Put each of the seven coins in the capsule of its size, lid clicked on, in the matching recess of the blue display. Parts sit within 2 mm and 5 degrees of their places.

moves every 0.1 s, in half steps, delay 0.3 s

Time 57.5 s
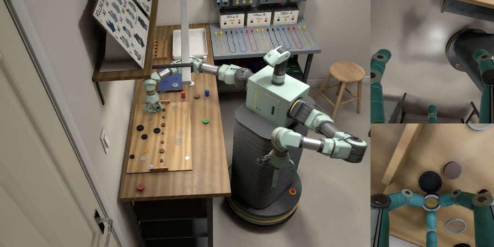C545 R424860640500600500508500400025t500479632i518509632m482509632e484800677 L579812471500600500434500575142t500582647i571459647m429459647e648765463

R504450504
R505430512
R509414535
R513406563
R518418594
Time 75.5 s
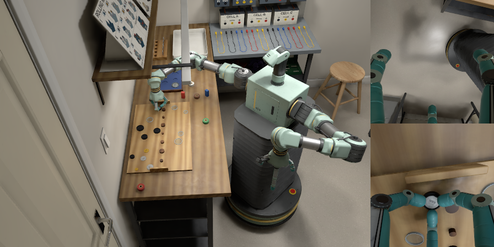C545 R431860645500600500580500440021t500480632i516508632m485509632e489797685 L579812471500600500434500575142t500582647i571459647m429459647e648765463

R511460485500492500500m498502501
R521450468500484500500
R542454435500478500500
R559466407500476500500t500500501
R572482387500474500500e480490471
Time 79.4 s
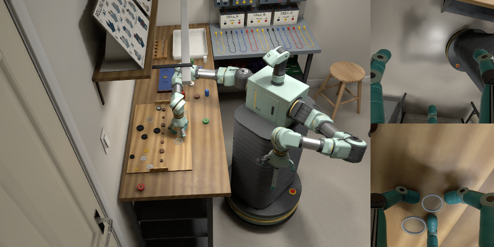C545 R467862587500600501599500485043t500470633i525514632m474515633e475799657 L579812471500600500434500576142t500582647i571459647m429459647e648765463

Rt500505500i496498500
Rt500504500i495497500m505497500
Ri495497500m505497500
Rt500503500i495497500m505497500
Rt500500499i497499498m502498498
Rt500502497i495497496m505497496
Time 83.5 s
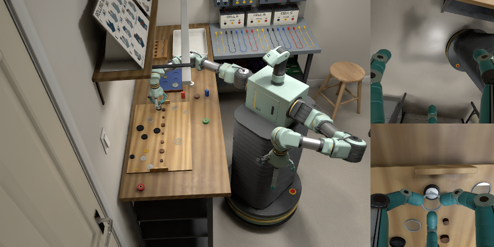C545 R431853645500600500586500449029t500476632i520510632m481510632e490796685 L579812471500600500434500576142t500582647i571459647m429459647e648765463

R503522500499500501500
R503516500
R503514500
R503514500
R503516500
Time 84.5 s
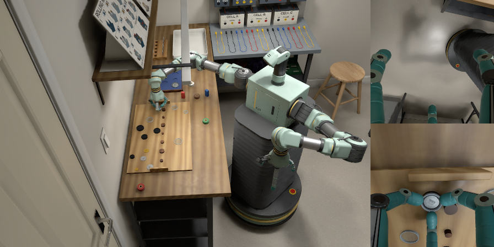C545 R431860645499600499586500448029t500476632i520510632m481510632e490798685 L579812471500600500434500575142t500582647i571459647m429459647e648765463

hold
R501504501
R501496501
R501490501
R501484501
R503478503
R504468501
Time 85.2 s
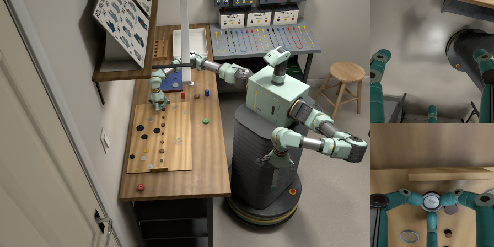C545 R431860645499600499586500448029t500476632i520510631m482510632e490798685 L579812471500600500434500575142t500582647i571459647m429459647e648765463

R504450501e497484495 Le497498500
R500428503
R493402510501498499500
R487386521
R479400535
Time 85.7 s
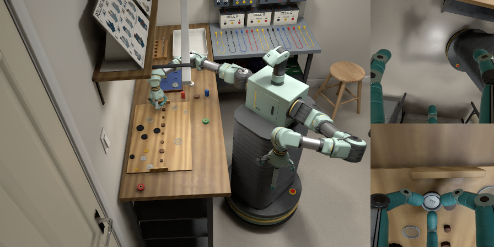C545 R431857645500600499586500449029t500476632i520511632m482510632e490797685 L579812471500600500434500575142t500582647i571459647m429459647e648765463

R477426544
R482458538501500499500
R490480523
hold
hold
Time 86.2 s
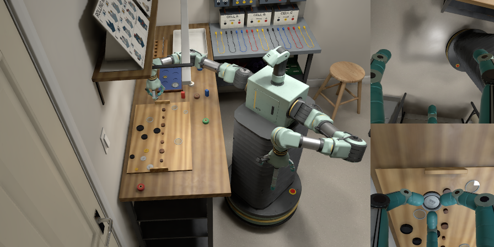C545 R428838650500600500586499449029t500476632i520511632m481510632e489792683 L579812471500600500434500575142t500582647i571459647m429459647e648764463

hold
hold
B498498496
B494491484
R503496503 B487481466
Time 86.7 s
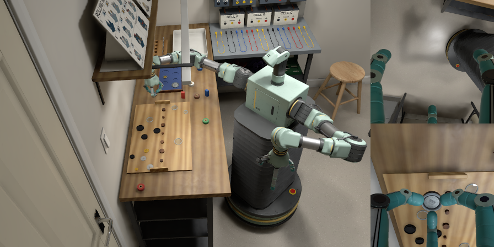C545 R427836653501600500586499449029t500476632i520511632m481510632e488791683 L579812471500600500434500576142t500582647i571459647m429459647e648764463

B480472450
B474466438
B472462432
B472462431
B474466437
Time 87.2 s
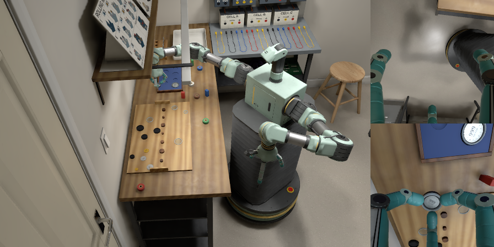C545 R433836681501600501580500440029t500476632i520511632m481510632e496791701 L565812484500600500443500582142t500582647i571459647m429459647e636764468

B479473448
B486481464
B493490482
Ri491495494m509495494
hold
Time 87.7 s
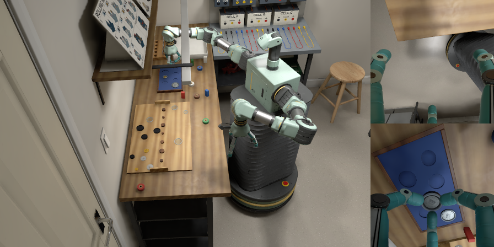C545 R456836739501600499565499424029t500476632i520511632m481510632e522791745 L542811519500600499462501593142t500582647i571459647m429459647e607765487

hold
hold
hold
hold
hold
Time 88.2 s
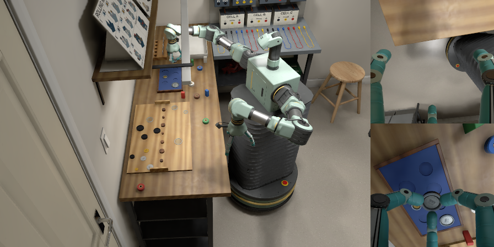C545 R458836742501600500564499423029t500476632i520511632m481510632e526791750 L540812520500600500464500593142t500582647i571459647m429459647e603765490

hold
hold
hold
hold
R501530525
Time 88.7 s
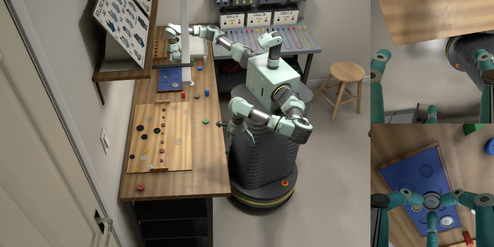C545 R458836743501600500564499423029t500476632i520511632m481510632e526791750 L540812521500600500464500593142t500582647i571459647m429459647e603764490

R500564548
R499586558500500503500
R501582549
R502556531
hold
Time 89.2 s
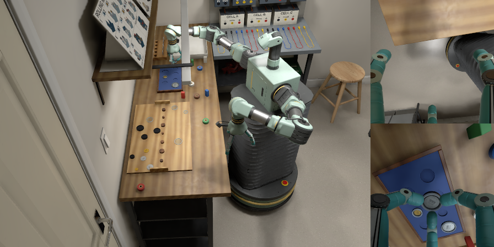C545 R458842747501600500564499423029t500476632i520511632m481510632e526792751 L540812521500600500464500593142t500582647i571459647m429459647e603764490

hold
hold
hold
hold
R501512499
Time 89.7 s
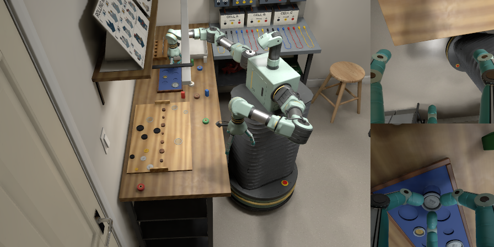C545 R457851752500600500564500423029t500476632i520511632m481510632e528795752 L540812521500600500464500593142t500582647i571459647m429459647e603765490

R503526497
R503532497
R503528497
R501522499
R501516499
R501512499
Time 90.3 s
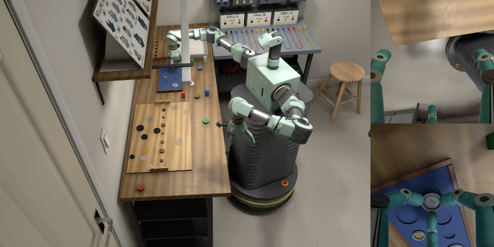C545 R457855752500600500564500423029t500476632i520511632m481510632e528796752 L540812521500600500464500593142t500582647i571459647m429459647e603764490

R501510499
hold
R503502500
hold
hold
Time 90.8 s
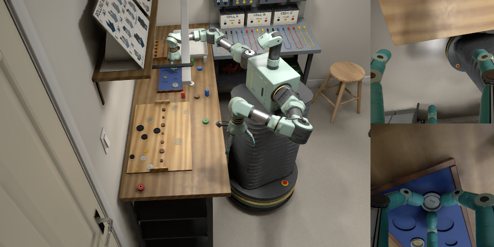C545 R457859752500600500564500423029t500476632i520511632m481510632e528797752 L540812521500600500464500593142t500582647i571459647m429459647e603764490

Rt500503499i495497498m505498497
R503498500t500499500i499500500m501500500
Rt500498500i501501500m499501500
Rt500497500i503502500m497502500
Rt500496500i504502500m496502500
R503496500t500493500i507504500m492505500
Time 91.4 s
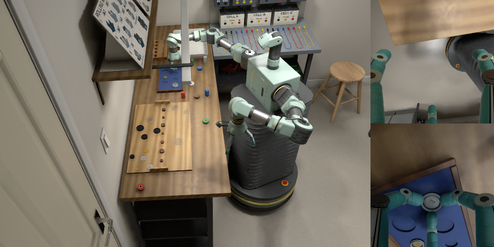C545 R457859752500600500564500423029t500476632i520511632m481510632e528797752 L540812521500600500464500593142t500582647i571459647m429459647e603764490

R504492498t500495500
R503486497m496503500
R503480497
R501470499i500501501
R501452496
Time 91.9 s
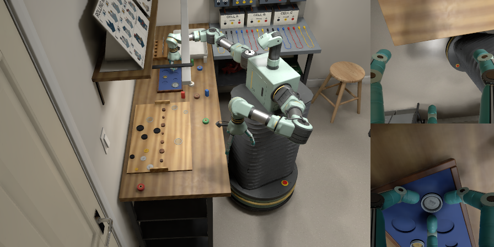C545 R457859752500600500564500423044t500469632i526514632m474515632e528797752 L540812521500600500464500593142t500582647i571459647m429459647e603764490

R501432490
R498408472500498500500m500500501
R496396451
R490404421
R487426400500498500500
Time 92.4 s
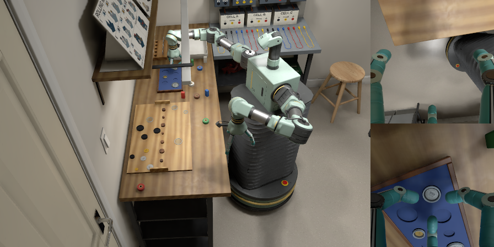C545 R457852751500600500564500423047t500468632i527516633m473516632e528796752 L540812521500600500464500593142t500582647i571459647m429459647e603764490

R487454394
R489474404
R494488435
hold
R501498487499498499500
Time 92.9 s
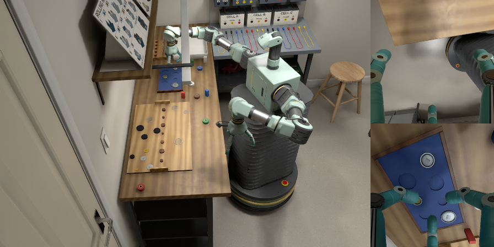C545 R455837737500600500565500424047t500468632i527516633m473516633e523792748 L540812521500600500464500593142t500582647i571459647m429459647e603764490

hold
hold
R503496500500500500500
B502502503
B507509514
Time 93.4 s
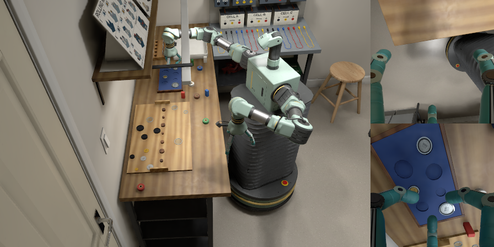C545 R454836729500600500566500425047t500468632i527516633m473516633e521791746 L540812521500600500464500593142t500582647i571459647m429459647e603764490

R503496497 B513518528
B520529543
B526537556
B531545566
B533549572
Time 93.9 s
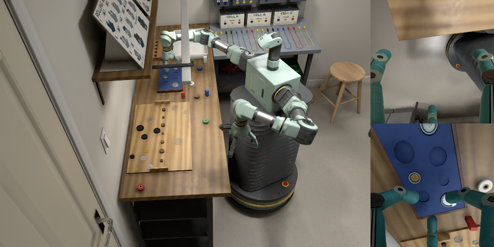C545 R447836716500600499570499428047t500468632i527516633m473516633e515791739 L545811513500600499459501591142t500582647i571459647m429459647e607765486

B534551575
B534551576
B532549573
B529544566
B525537555
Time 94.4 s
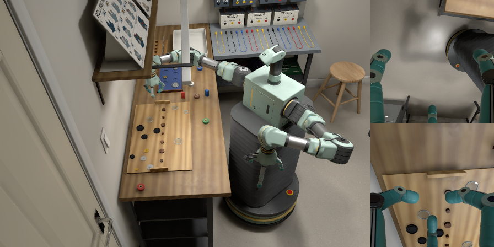C545 R427836652501600500584499445047t500468632i527516633m473516633e487791687 L567812475500600500440500580142t500582647i571459647m429459647e636765462

B520528543
B514519529
B507509514
hold
hold
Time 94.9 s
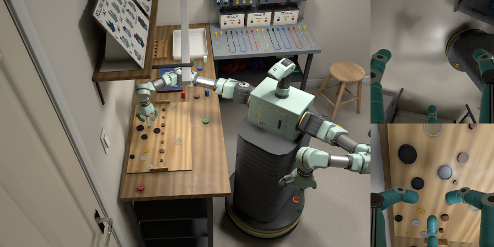C545 R423836584500600500594500466047t500468632i527516633m473516633e473791635 L599812443500600501423500564142t500582647i571459647m429459647e667765448

hold
hold
hold
hold
hold
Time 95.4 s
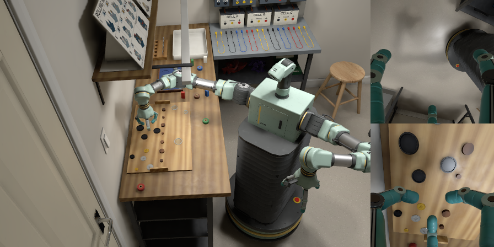C545 R422836582500600500594499467047t500468632i527516633m473516633e472791629 L600811443500600500422500563142t500582647i571459647m429459647e670764446

hold
hold
hold
hold
R499508480t500503501i497498500m503498500
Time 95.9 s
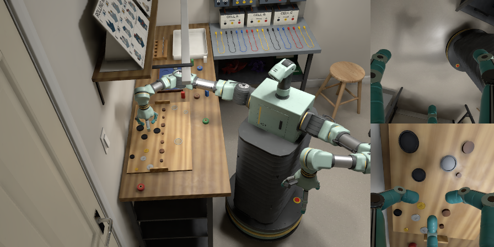C545 R422836581500600500594500467047t500468632i527516633m473516633e472791629 L600812443500600500422500563142t500582647i571459647m429459647e670764446

R495520458500498500500t500504501
R489536431t500504500
R484546413i499499499m501499499
R480556405501498501500i499499500m501500500
R482564406500496503500
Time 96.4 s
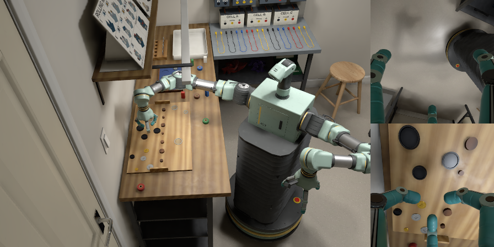C545 R422838578501600500595499467041t500471633i525514633m475514633e471791627 L600812443500600500422500563142t500582647i571459647m429459647e670764446

R487564421
R493560442
R497540468499498501500
hold
hold
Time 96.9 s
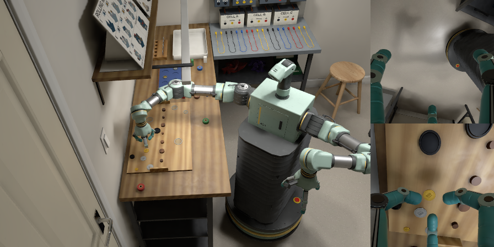C545 R418850560500600500595500469039t500473633i524513633m476514633e467795612 L600812442500600500422500563142t500582647i571459647m429459647e670764446

hold
hold
R503516500
R501532499
R501542499
R501538499
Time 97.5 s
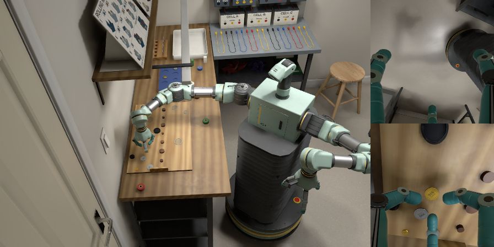C545 R418854557500600500595500470039t500473633i523513633m476514633e466798608 L600812443500600500422500563142t500582647i571459647m429459647e670764446

R503528500
R503518500
R503510500
hold
hold
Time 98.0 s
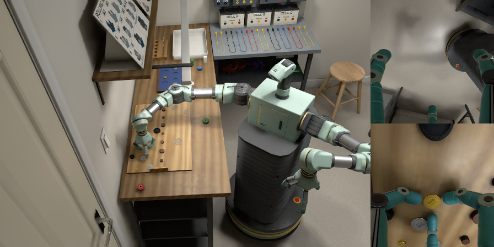C545 R417862557500600500595500470039t500473633i523513633m476514633e466801608 L600812443500600500422500563142t500582647i571459647m429459647e670764446

Ri500501500
hold
hold
Rt500505500i496498500m504497500
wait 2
Rt500503500i496498500m504498500
